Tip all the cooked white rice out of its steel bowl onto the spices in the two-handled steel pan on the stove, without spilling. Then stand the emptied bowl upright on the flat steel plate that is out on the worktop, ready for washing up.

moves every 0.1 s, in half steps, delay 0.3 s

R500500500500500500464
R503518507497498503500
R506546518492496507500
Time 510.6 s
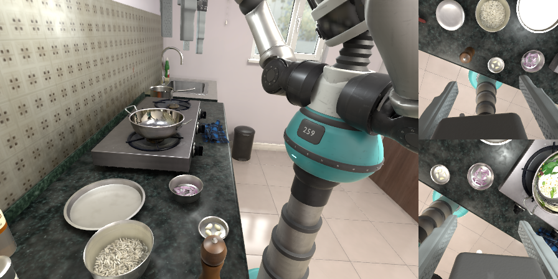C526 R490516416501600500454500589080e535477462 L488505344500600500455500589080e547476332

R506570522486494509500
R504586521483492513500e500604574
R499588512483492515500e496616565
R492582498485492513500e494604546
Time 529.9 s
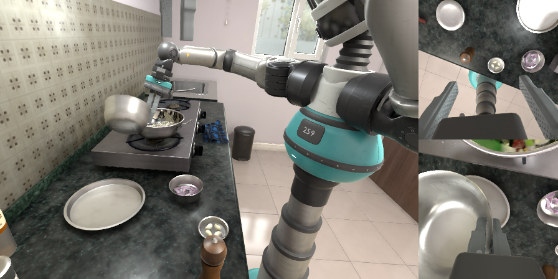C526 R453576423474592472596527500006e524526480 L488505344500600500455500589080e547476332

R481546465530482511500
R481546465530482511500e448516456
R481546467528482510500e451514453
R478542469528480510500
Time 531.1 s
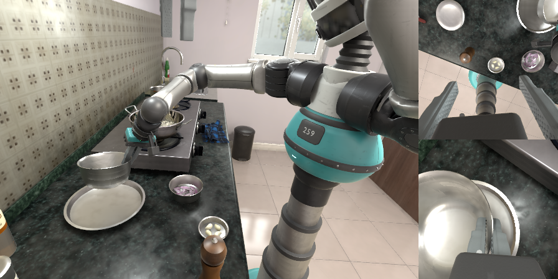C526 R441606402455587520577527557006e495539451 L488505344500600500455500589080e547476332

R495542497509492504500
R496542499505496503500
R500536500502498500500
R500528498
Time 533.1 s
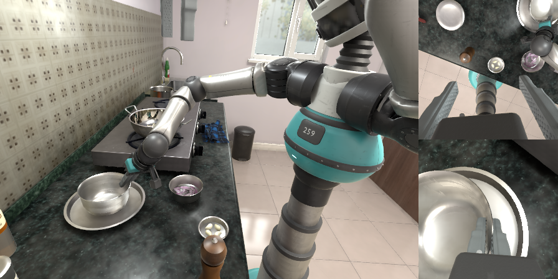C526 R438624400448581527569522569006e492548441 L488505344500600500455500589080e547476332

hold
hold
hold
hold
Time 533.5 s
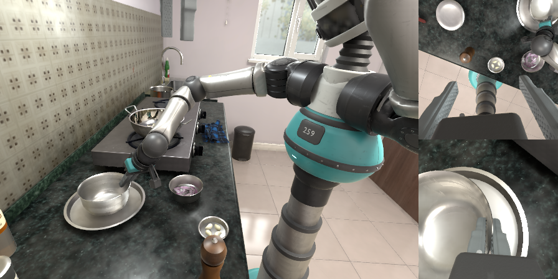C526 R438624400448581527569522569006e492548441 L488505344500600500455500589080e547476332

R502500500500500500538
hold
R500500500
hold
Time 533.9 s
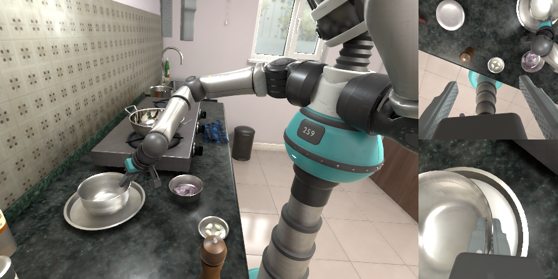C526 R438624400448581527569522569007e492548441 L488505344500600500455500589080e547476332

hold
hold
R502494498
R509478496
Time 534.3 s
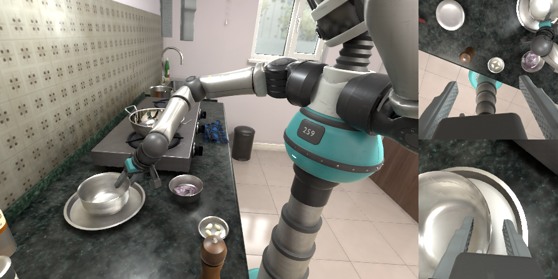C526 R438624400448581527569522569042e492548441 L488505344500600500455500589080e547476332

R515458495
R522440494
R524430493
R524428493
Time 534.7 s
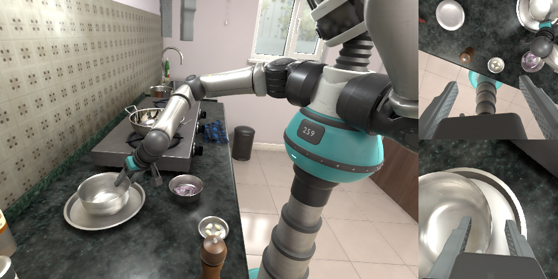C526 R439620400448581527569522569044e492547442 L488505344500600500455500589080e547476332

R520432494
R515444495
R509460496
R504480499
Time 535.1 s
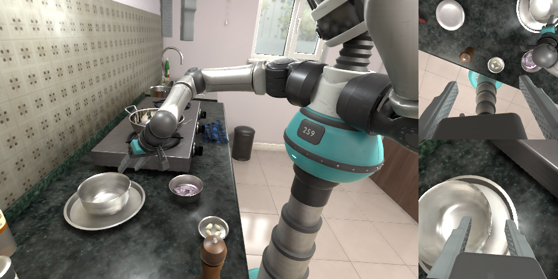C526 R444605398448581527569522569044e492542445 L488505344500600500455500589080e547476332

hold
hold
hold
hold
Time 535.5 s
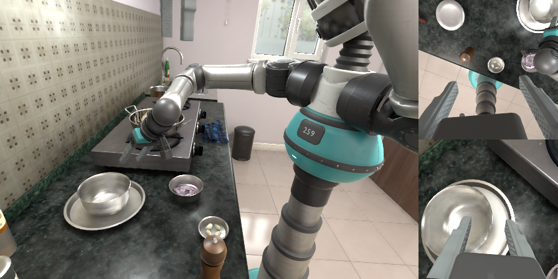C526 R446598398448581527569522569044e492538446 L488505344500600500455500589080e547476332

hold
hold
hold
hold
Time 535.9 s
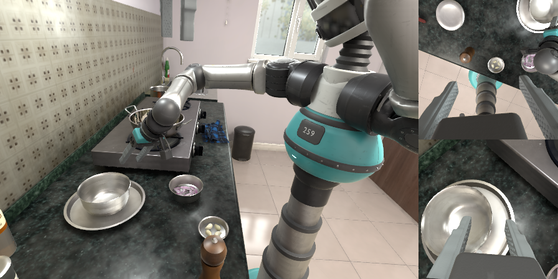C526 R446598398448581527569522569044e492538446 L488505344500600500455500589080e547476332

hold
hold
hold
hold
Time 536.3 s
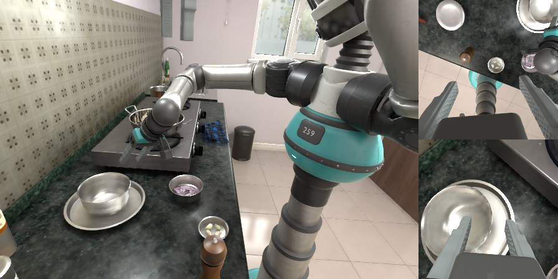C526 R446598398448581527569522569044e492538446 L488505344500600500455500589080e547476332

hold
hold
hold
hold
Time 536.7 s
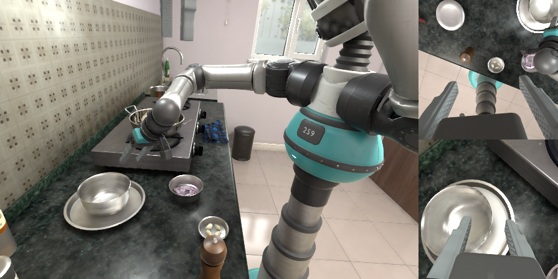C526 R446598398448581527569522569044e492538446 L488505344500600500455500589080e547476332

hold
hold
hold
hold
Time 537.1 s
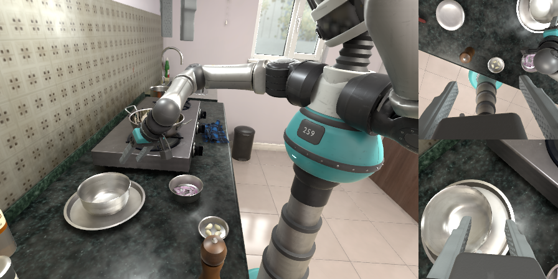C526 R446598398448581527569522569044e492538446 L488505344500600500455500589080e547476332

hold
hold
hold
hold
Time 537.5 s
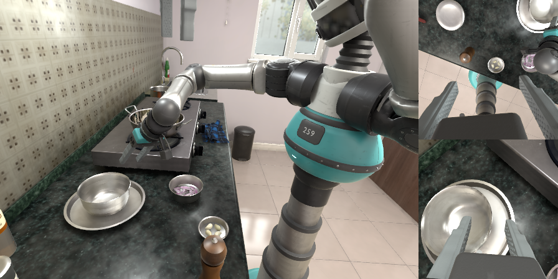C526 R446598398448581527569522569044e492538446 L488505344500600500455500589080e547476332

hold
hold
hold
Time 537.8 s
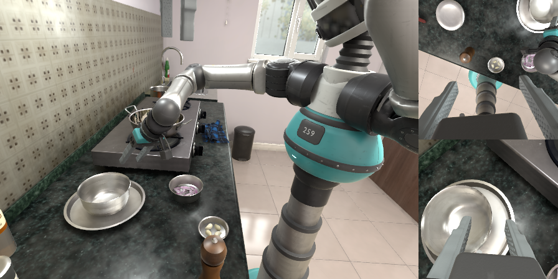C526 R446598398448581527569522569044e492538446 L488505344500600500455500589080e547476332

hold
hold
hold
hold
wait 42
done
